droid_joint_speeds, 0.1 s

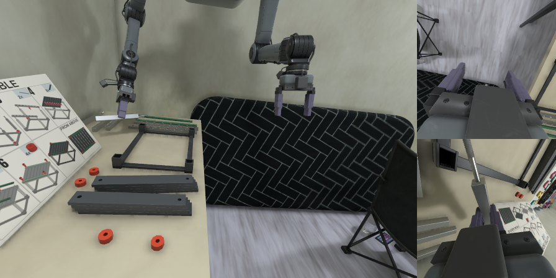R joints -50 24 -4 100 1 -12 -96, 192 -345 98, 59 3 -81, 69 50 52, 19. L joints -17 4 7 115 -12 -86 7, 373 312 237, 20 10 -97, 1 -99 -10, 94. Torso joints 692. Base. Camera 992 -23 381, -91 8 -40, 4 99 12

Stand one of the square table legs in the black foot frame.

[0.21, -0.51, 0.41, -0.01, -0.42, 0.26, 0.99, 1.00, 0.00, 0.00, -0.01, 0.00, 0.00, 0.00, 0.01, 0.00, 0.001, 0.000, 0.000, 0.00]
